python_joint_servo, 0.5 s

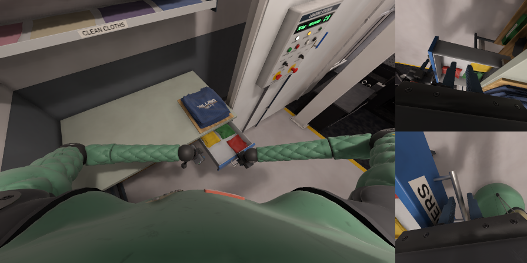R joints 53 57 -116 110 31 -44 -38, 447 -315 708, 12 7 -99, -84 -52 -14, 27. L joints 37 39 -91 123 19 -59 35, 443 -30 856, 27 -42 -87, 85 53 0, 22. Torso joints 921. Base. Head 0 58. Camera 130 -3 1665, 52 0 -85, 0 -100 0
right.servo_j([0.921, 0.996, -2.030, 1.920, 0.543, -0.775, -0.665])
right.gripper.move(0.027)
left.servo_j([0.644, 0.678, -1.592, 2.148, 0.335, -1.030, 0.606])
left.gripper.move(0.022)
torso.move(0.921)
base.move(0.000, 0.000, 0.000)
head.move(-0.002, 1.013)

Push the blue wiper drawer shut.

right.servo_j([0.922, 0.995, -2.030, 1.919, 0.549, -0.773, -0.668])
right.gripper.move(0.022)
head.move(-0.003, 1.010)
